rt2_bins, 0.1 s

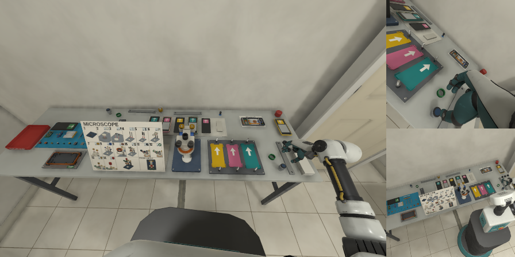R 476 -441 155, -2 5 -100, 95 30 -1, 45, tips 15 17 125, 24 77 125, 6 77 125, -10 40 66, -21 39 60. Base. Camera 69 2 783, 65 7 -76, 10 -99 0

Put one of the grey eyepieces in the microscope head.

0 127 124 116 125 127 119 135 128 128 128 128 128 128 128 128 128 128 128 128 128 128 128 128 128 128
